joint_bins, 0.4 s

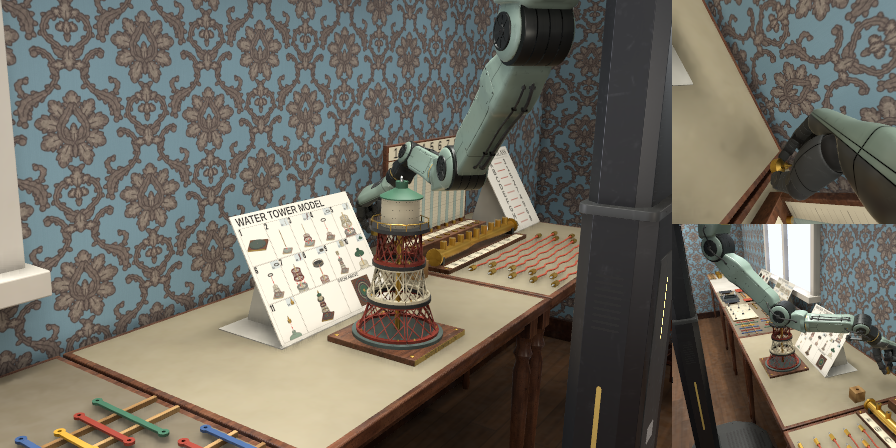R joints 42 41 53 25 -60 -71, 686 -453 882, 9 -33 -94, 96 27 0, 9, tips 20 36 149, 21 75 150, 8 54 76, -13 51 68. Torso joints 691. Base. Camera -391 1257 1348, 57 -79 -22, -81 -58 1

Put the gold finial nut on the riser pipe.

128 128 128 128 128 128 0 128 128 128 128 128 128 128 128 128 128 128 128 154 128 128 128
